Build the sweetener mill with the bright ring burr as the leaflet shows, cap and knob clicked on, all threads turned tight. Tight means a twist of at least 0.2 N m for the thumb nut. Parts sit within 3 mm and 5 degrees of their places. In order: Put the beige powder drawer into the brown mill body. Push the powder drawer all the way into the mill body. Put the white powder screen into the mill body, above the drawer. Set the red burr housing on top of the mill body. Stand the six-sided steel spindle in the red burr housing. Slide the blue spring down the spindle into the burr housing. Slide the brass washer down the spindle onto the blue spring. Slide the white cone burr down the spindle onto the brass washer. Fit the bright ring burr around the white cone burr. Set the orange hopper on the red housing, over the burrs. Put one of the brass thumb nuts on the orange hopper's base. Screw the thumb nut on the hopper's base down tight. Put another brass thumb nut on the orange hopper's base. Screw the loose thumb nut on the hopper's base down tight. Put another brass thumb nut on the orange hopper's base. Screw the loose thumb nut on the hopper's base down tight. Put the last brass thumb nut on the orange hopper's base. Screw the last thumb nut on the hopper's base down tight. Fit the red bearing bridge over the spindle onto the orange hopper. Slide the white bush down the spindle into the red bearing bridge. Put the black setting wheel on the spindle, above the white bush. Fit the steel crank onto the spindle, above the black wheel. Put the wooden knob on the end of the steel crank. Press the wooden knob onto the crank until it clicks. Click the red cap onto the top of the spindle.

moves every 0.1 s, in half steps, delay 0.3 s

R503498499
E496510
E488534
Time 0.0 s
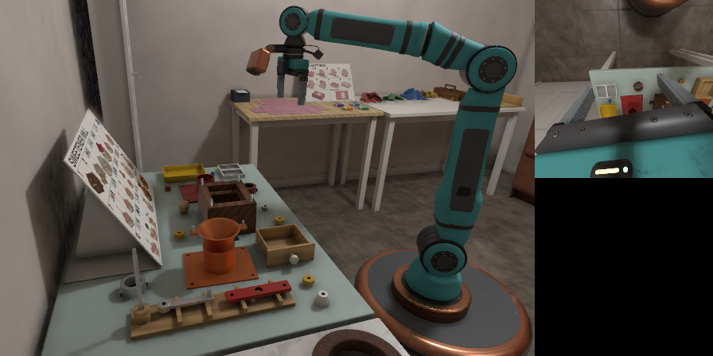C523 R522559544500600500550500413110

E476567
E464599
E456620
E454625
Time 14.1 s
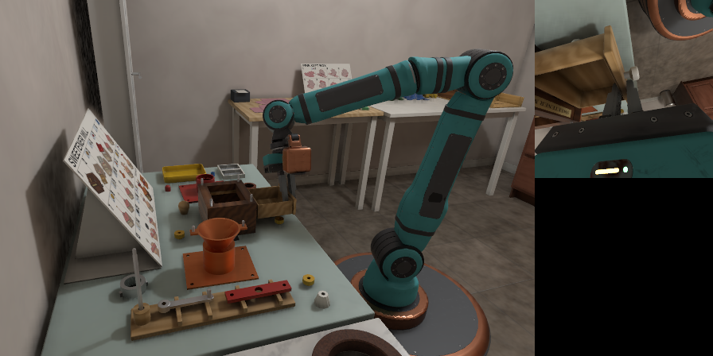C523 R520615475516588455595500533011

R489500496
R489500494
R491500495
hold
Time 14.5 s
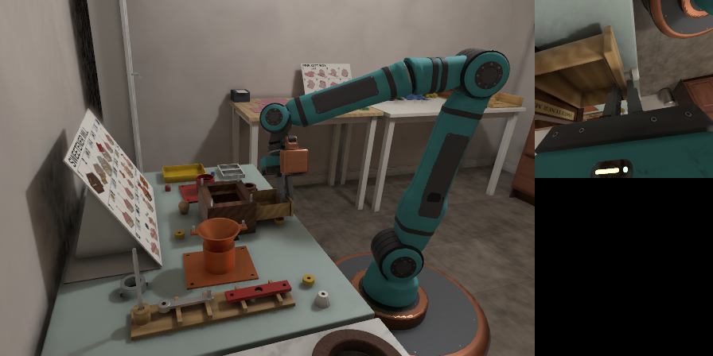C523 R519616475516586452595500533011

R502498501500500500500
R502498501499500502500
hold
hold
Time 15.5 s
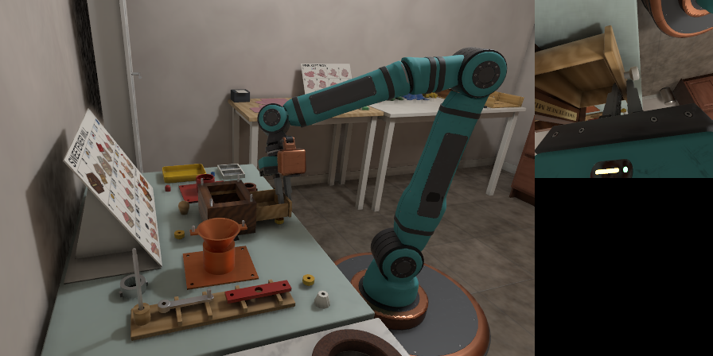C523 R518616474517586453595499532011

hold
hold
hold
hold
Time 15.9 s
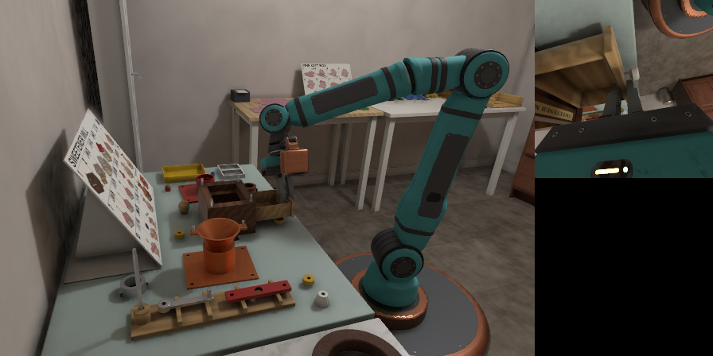C523 R520616475517586452594500534011

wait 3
R500498500499500502500
R494500498499502502500
R491500497
R489500496
R491498497
R492498499
R500498500500500500500
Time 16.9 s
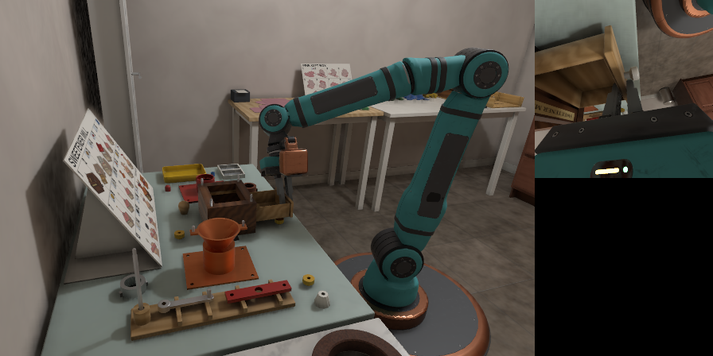C523 R519617474516586452594501533011

R501498503499500502500
hold
hold
R500498500
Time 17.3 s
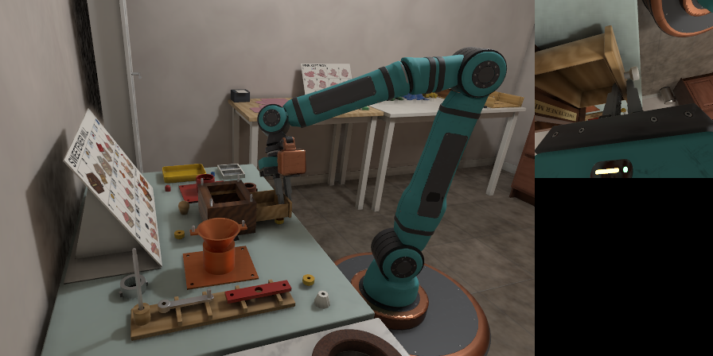C523 R518616474517586452595499532011

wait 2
R503498503499498504500
R511498506
R513496506
R511496504
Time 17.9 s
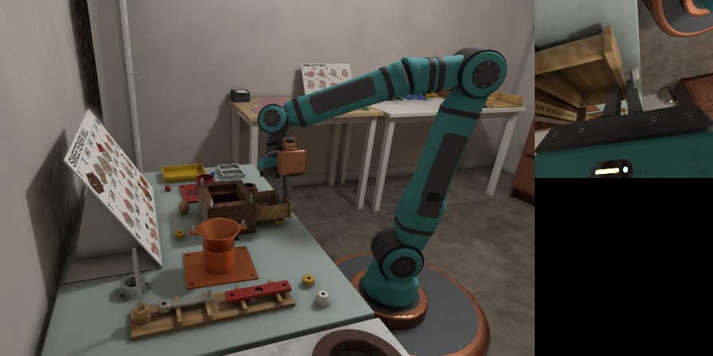C523 R518616474517586452595500532011

R506496502500498500500
R502498501
hold
hold
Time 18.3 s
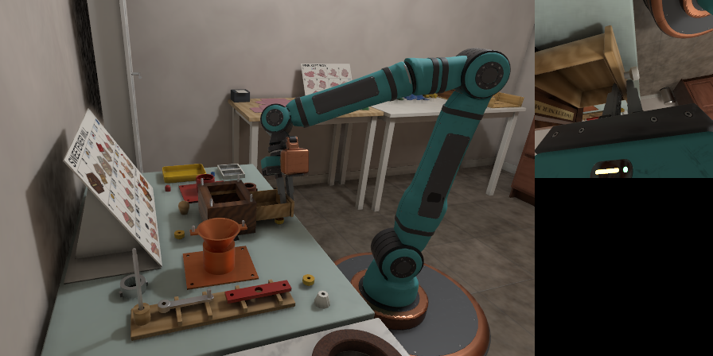C523 R520616475516586451594501533011

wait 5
R501496498500502500500
R495496496
R491496495500502500500
R489496494500502500500
R491496497
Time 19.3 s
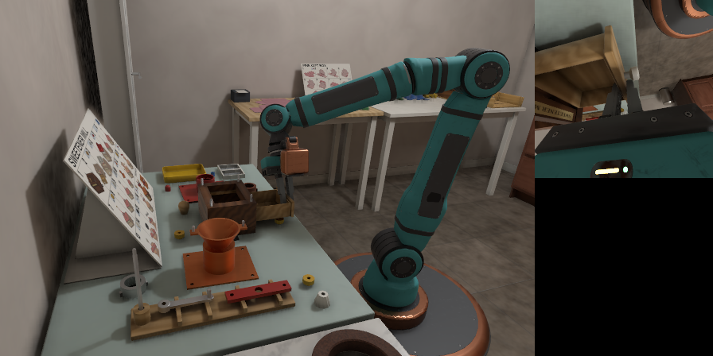C523 R520616475516586452594501533011

R492496497
hold
R502498501499500502500
hold
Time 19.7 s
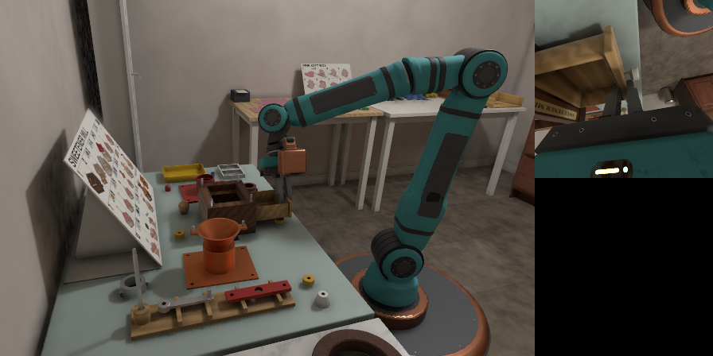C523 R518616474516586452595500532011

hold
hold
hold
hold
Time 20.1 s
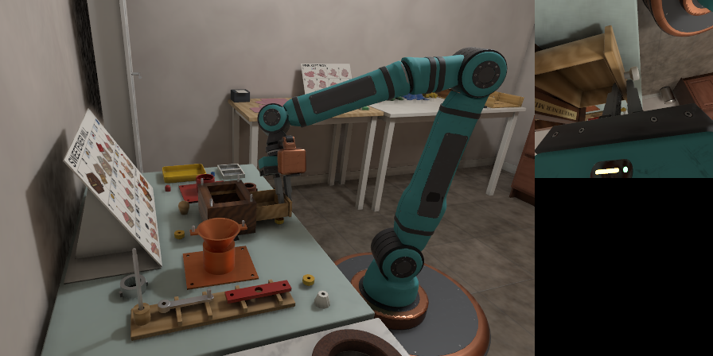C523 R518616474517586452595500532011

R507500504499500502500
R513500506499498504500
hold
R508498503
R504498501502500501500
hold
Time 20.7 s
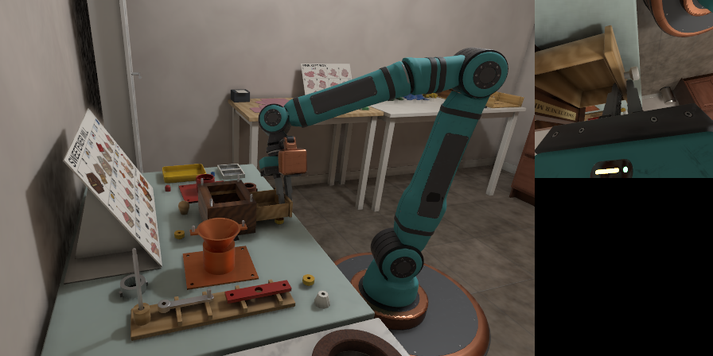C523 R519616474516586451595501532011

R502498501
hold
hold
hold
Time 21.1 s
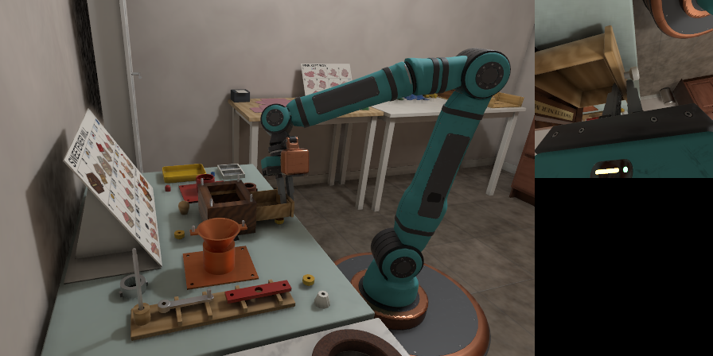C523 R520616475516586452594501533011

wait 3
R498498499
R495500496498502499500
R491500495
R489500496
R491498497
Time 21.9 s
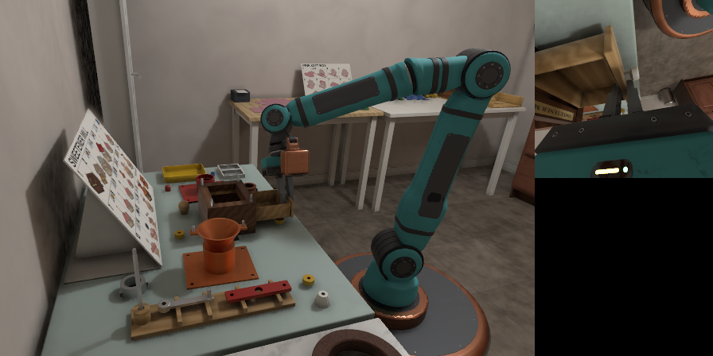C523 R519616475515586452594501533011

R502498501
hold
hold
hold
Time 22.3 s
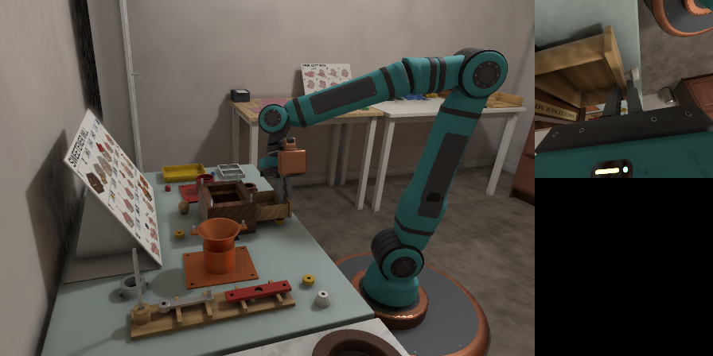C523 R518616474516586452595500532011

R502498501500500500500
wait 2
R506498502
R511496504
R513496504501500498500
hold
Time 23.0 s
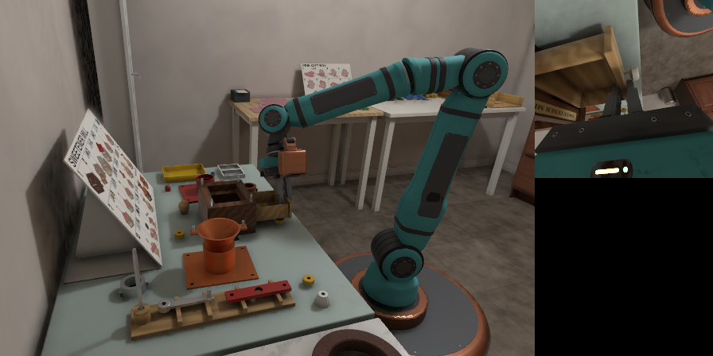C523 R518617474516586452595501532011

hold
R502498501
hold
hold
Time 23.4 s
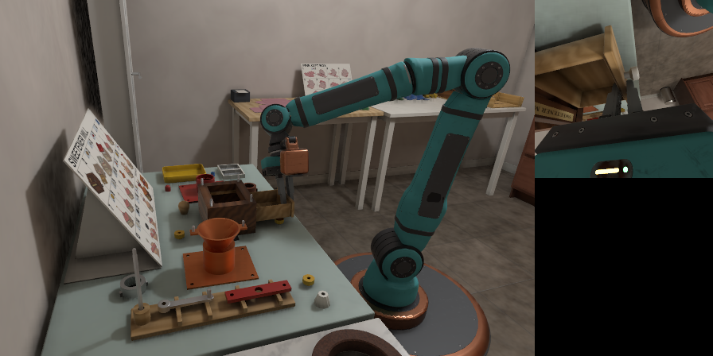C523 R520616475516586452595500532011

hold
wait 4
R501498498501500503500
R495496496504500506500
R491496495506500506500
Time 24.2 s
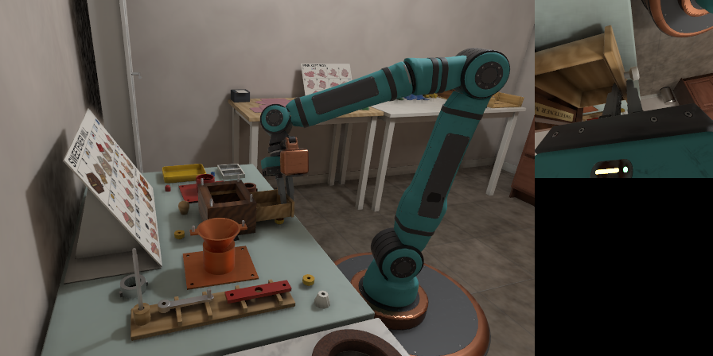C523 R520616475516586452595500532011

R489496494
R489498496
R491498497502500501500
hold
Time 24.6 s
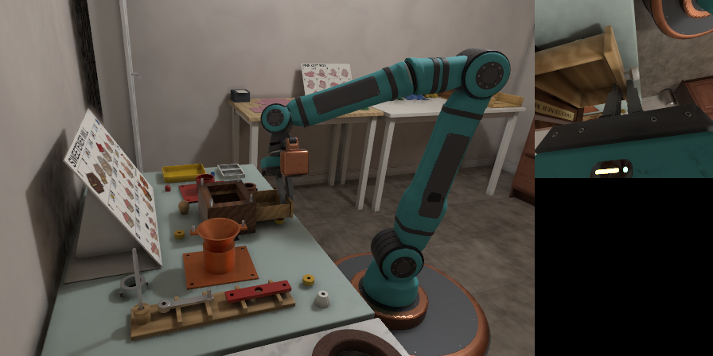C523 R519616474515587454595501532011

hold
hold
R483496494
R464496488
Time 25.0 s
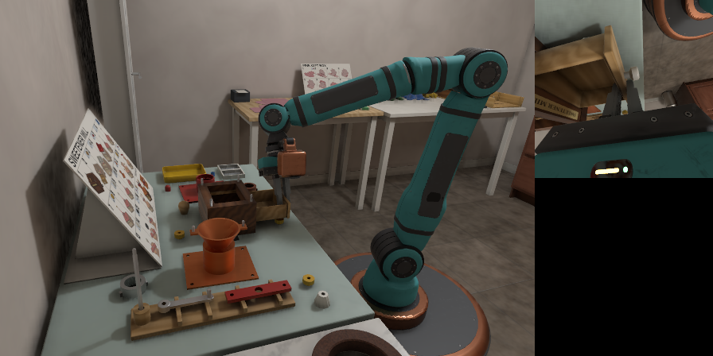C523 R517616473514588455595501532011

R445498481
R439498479
R441498480
R451498483
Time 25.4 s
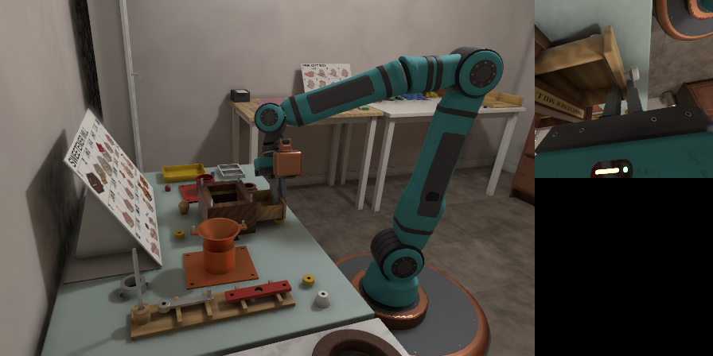C523 R513616472514588455595501532011

R470496490
R487498495499500502510
R498496499499500502509
hold
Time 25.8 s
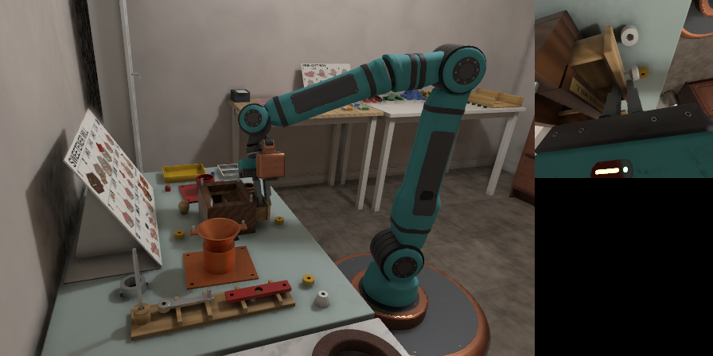C523 R503616468514588455595501532011

R502498501
R502496501
R502484501
R503470499
R504458499
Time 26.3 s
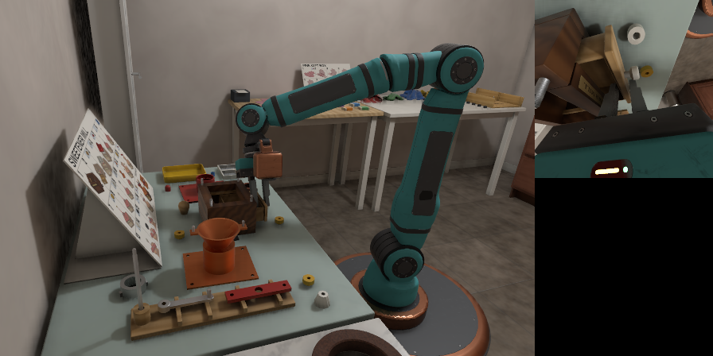C523 R502616468514588455595502532020

R508456501
R521464507
R532476511
R542492514
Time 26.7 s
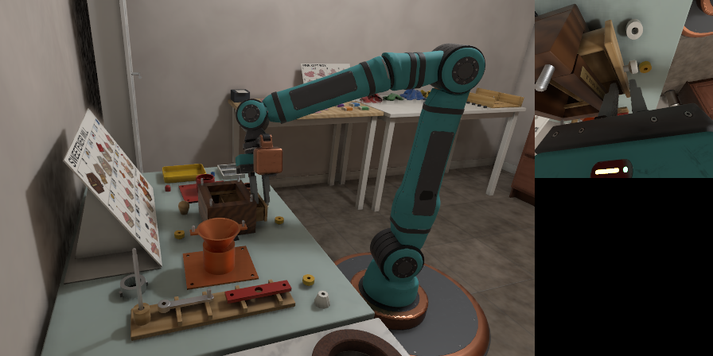C523 R502612468514588455595502532020

R544504515
R534518512
R519528506
R506532500
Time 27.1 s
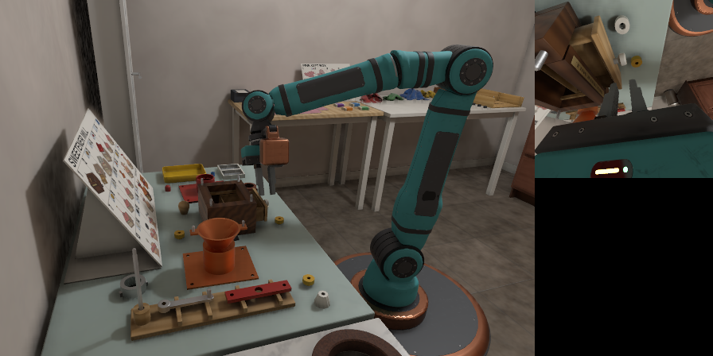C523 R506608470513588455595502532020

R494528498
R479516493
R468506489
R462500487
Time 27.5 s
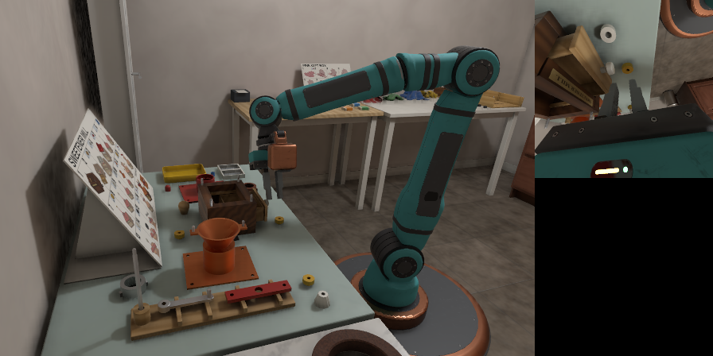C523 R511612471514588455595502532020

R464498488
R475498492
R483498494
R491496497
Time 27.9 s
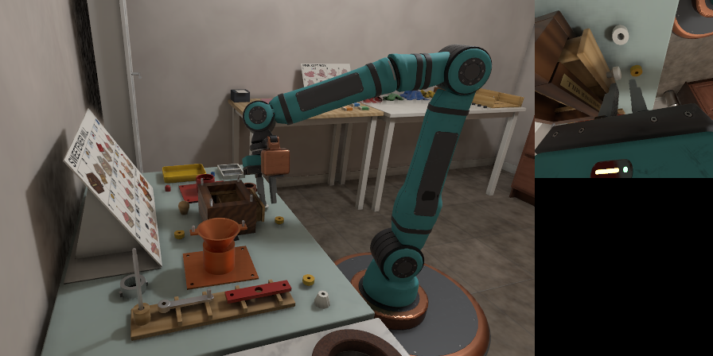C523 R505614469514588455595502532020

R494496498
hold
hold
R506478500
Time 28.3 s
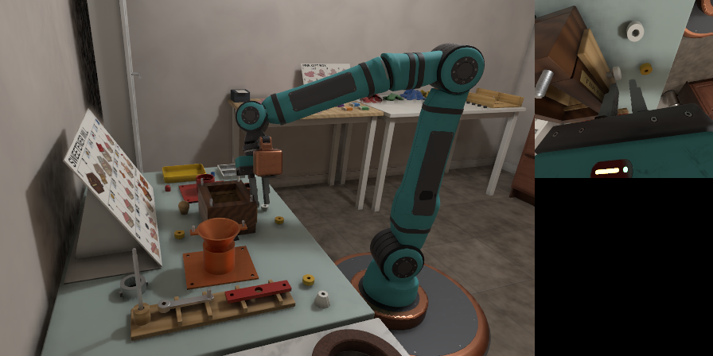C523 R501614468514588455595502532020

R511456504500502500500
R511434517502506501500
R506428534504514501500
R489430559508530503500
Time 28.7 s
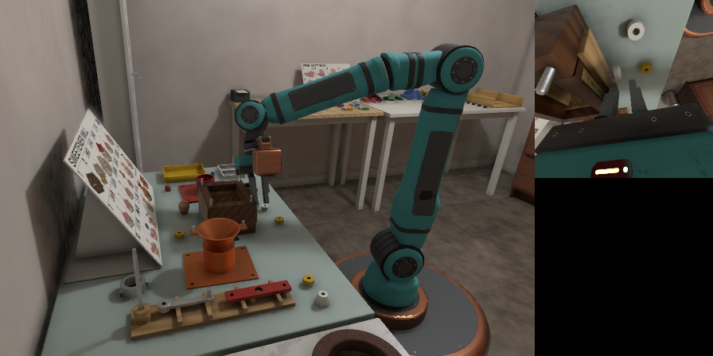C523 R502613468514588455595501532020

R473440582514544502504
R463458598516554502500
R457482606518558501505
R456506617520564500500
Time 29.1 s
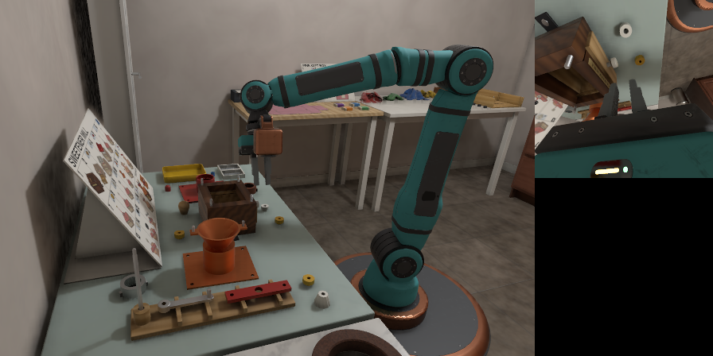C523 R501601475508590456598501521023

R453526628522568496505
R452538636523572494500
R450542638523574491500
R453542638522574490500
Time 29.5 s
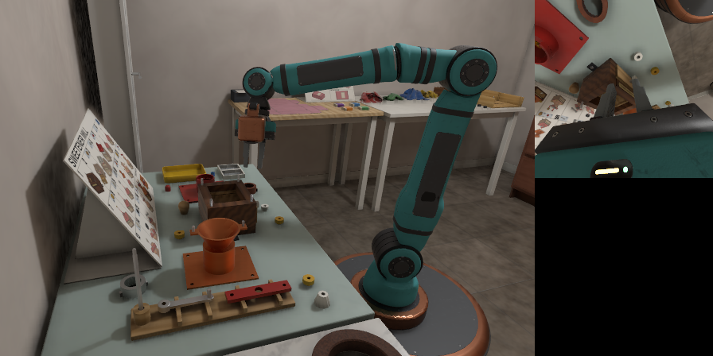C523 R493598494494594466599501484034

R455542638521574488500
R454542639519574486500
R455542637518574484500
R459542631516570482500
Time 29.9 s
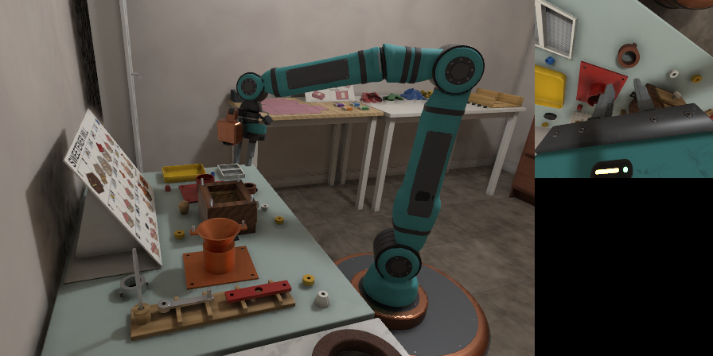C523 R485605519488598483582499443034

R465542621514564483500
R474540590510548485500
R485536557506532492500
R494524526
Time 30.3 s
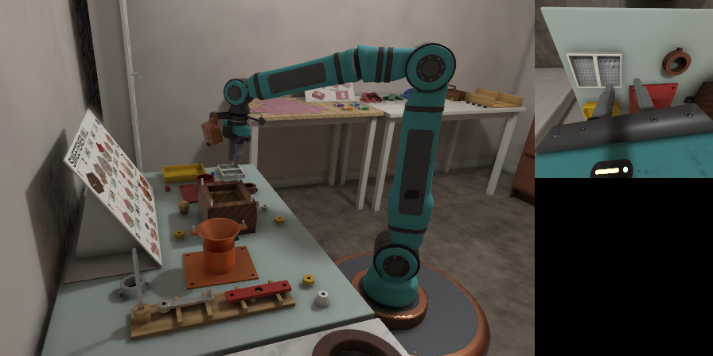C523 R477613543495600496549499413034

R500512511503506499500
hold
hold
hold
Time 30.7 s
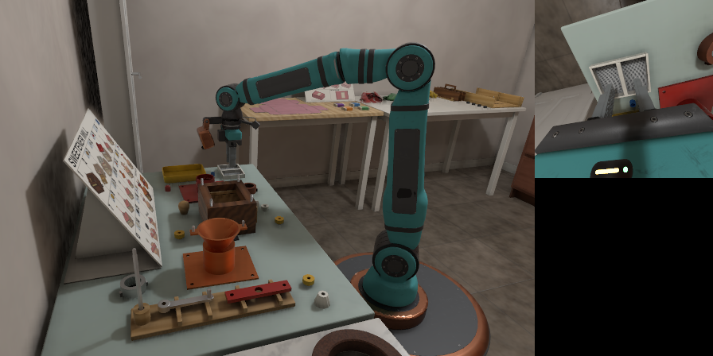C523 R473619553499600499532500405034

hold
hold
R503496497
hold
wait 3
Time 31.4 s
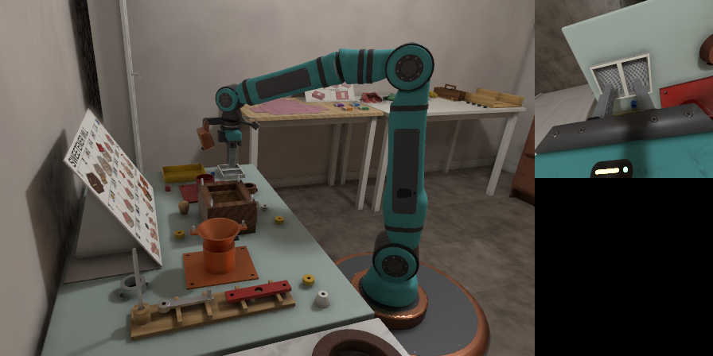C523 R474619553500600500531500405034

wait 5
R502514501
R501530503
R501540503
R502536501502500501500
R502522501
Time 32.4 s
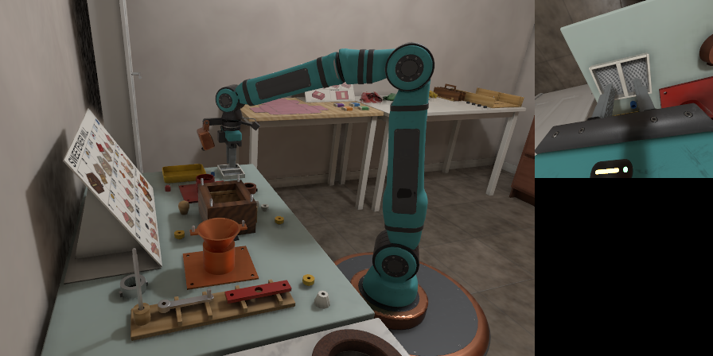C523 R474620553500600500531500405034

hold
hold
R503498499
R503498499500500500466
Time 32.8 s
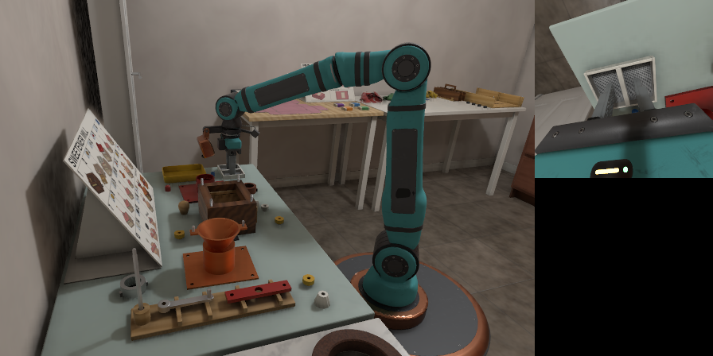C523 R473627553500600500531501405034

hold
hold
hold
hold
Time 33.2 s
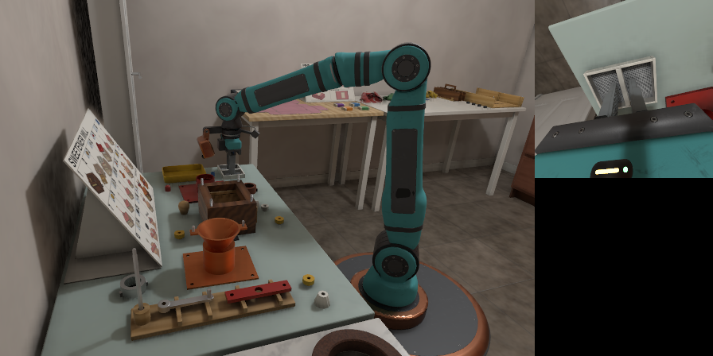C523 R473627553500600501531501405009

hold
R503480497
R504460489
R504446463
R506444437
R505440407
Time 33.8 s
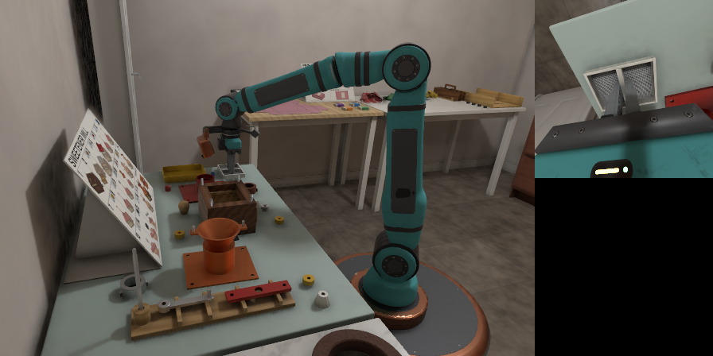C523 R473625553500600500531500405007

R508436387
R508434374
R510432368
R510432368
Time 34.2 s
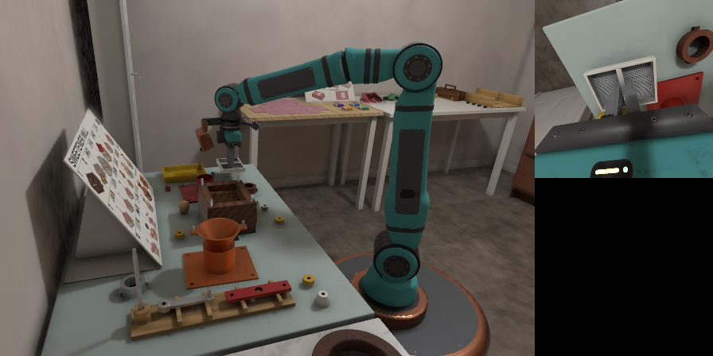C523 R474616541500600501531501405007

R510432368
R510436368
R511444367
R510456362
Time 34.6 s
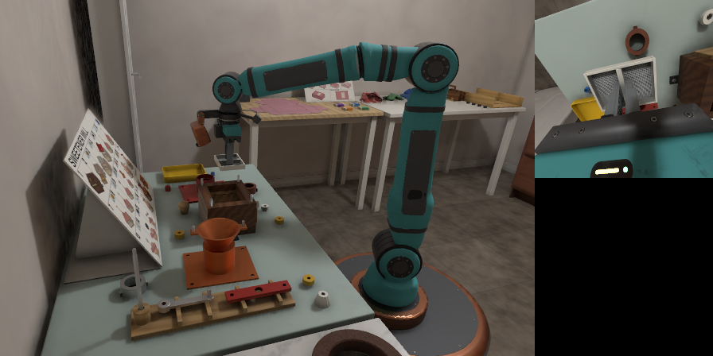C523 R475604518500600501531501405007

R511468360
R509482364498498499500
R508494374
R508516393
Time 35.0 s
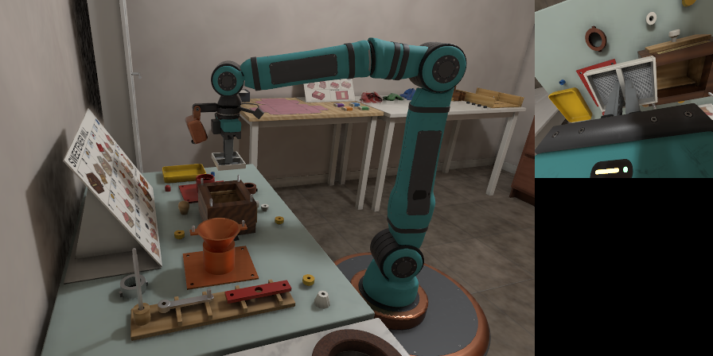C523 R477595494500600501531501405007

R506536415
R505548442
R503548465
R503532484
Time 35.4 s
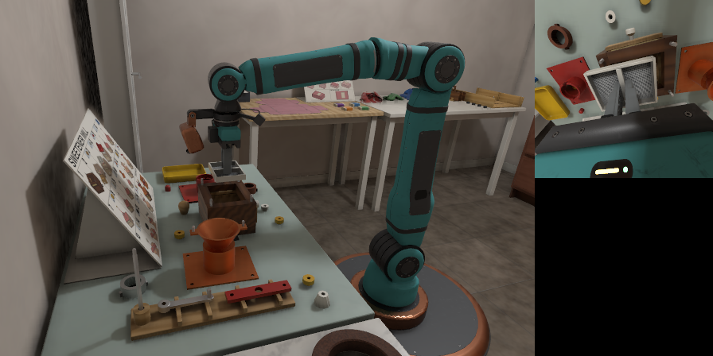C523 R478595473500600501532501405007

R502516494
hold
hold
hold
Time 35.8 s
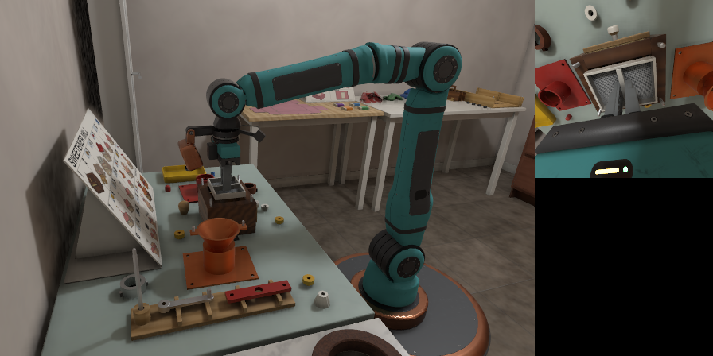C523 R478603467500600501532501405007

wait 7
R502498501
R502504501
R501508503
R501510503
R502510501
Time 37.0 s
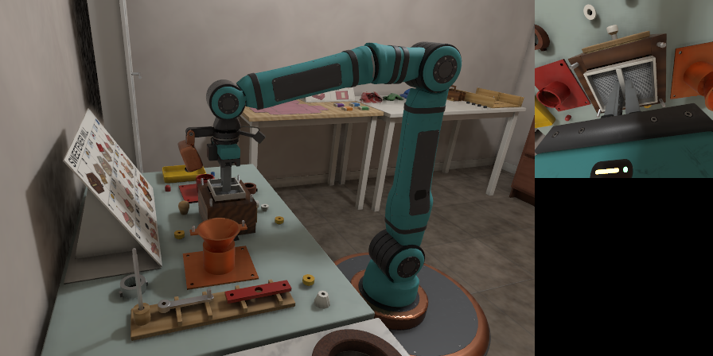C523 R478603467500600500532500405007

R502512501
R502512501
R502512501
R502510501
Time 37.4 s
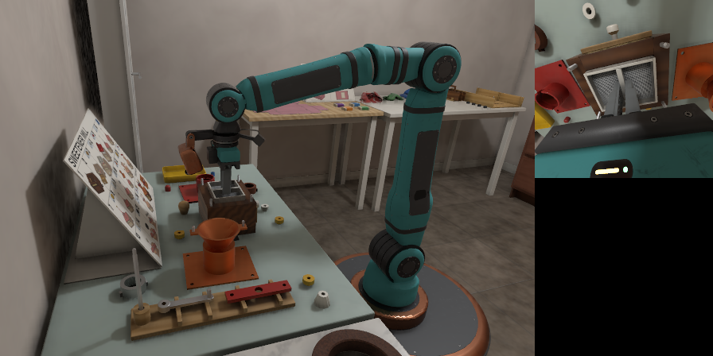C523 R478606467500600500532500405007

R502510501
R502510501
R503508499
hold
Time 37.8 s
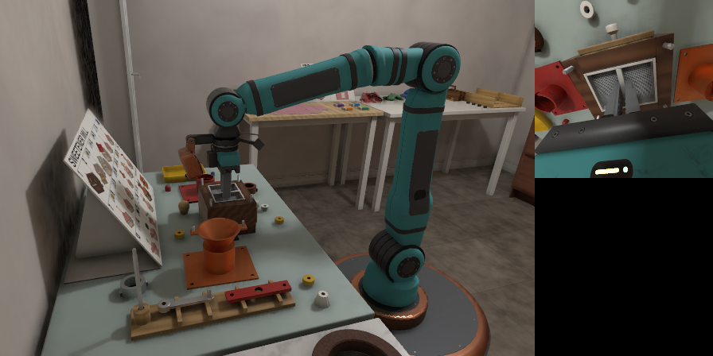C523 R478608467500600500532500405007

hold
hold
R502498501
hold
hold
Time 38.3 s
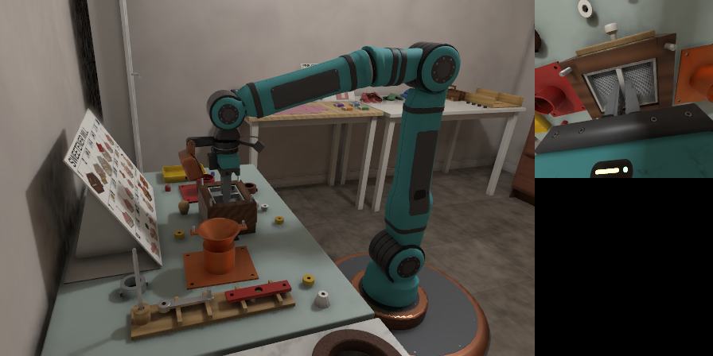C523 R478610467500600500532500405007

hold
R502498501500500500515
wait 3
R503492499
R503474499
R502454501
R499440508
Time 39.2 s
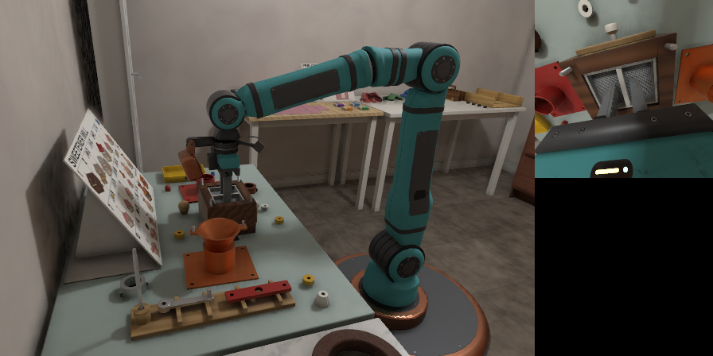C523 R478610467500600500532500405022

R493442521
R482460547
R468478576500498500520
R454494605500496500500
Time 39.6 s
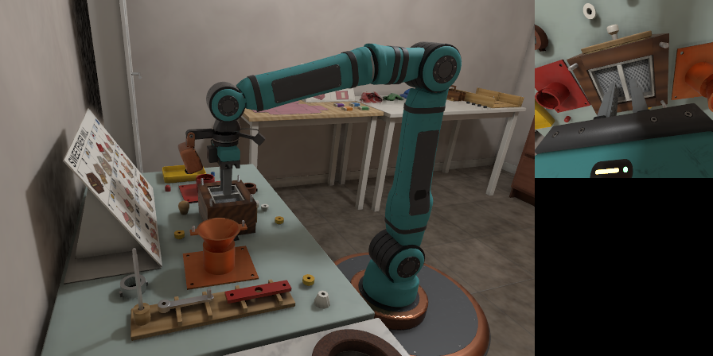C523 R478603467500600500532500405022

R445500623500496500525
R443512632500496500500
R444526631502496501521
R446538623502496501500
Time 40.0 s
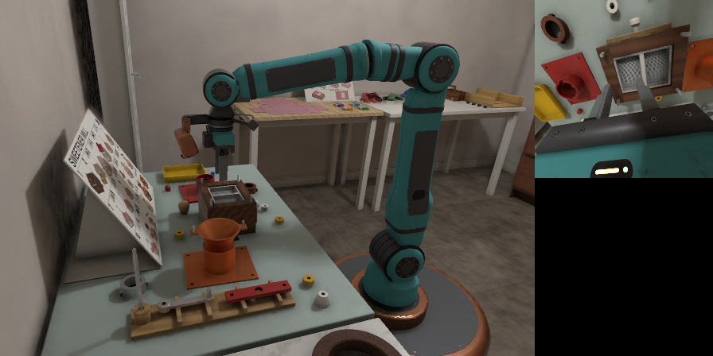C523 R473598479500600500533500406042

R454546607
R469548576
R483542543502498501500
R494526517
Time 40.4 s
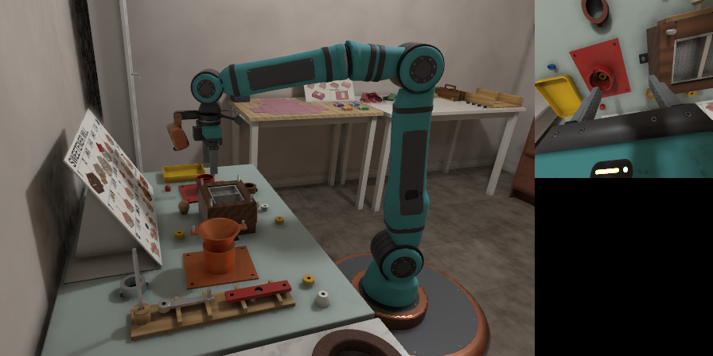C523 R462602502500600500536500407083

hold
hold
hold
hold
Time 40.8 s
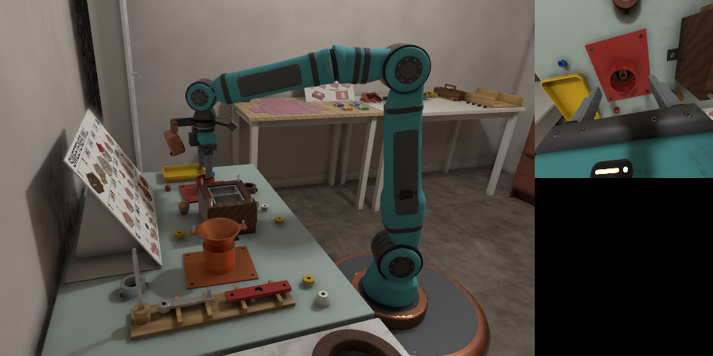C523 R458610512500600500537500407083

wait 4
R503510499
R503524499
R503540499
R503546499
R504544500
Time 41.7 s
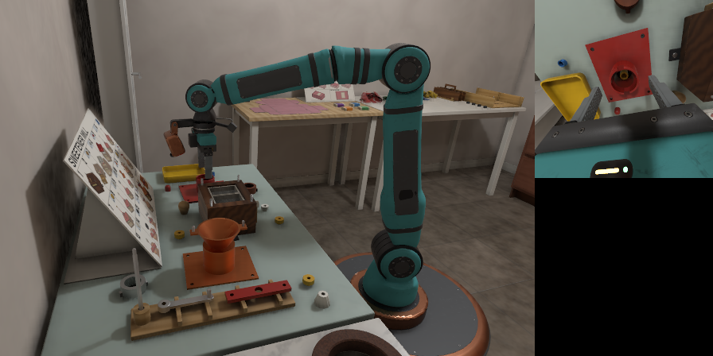C523 R457611512500600500537500407083

R503534499
R503518499
hold
hold
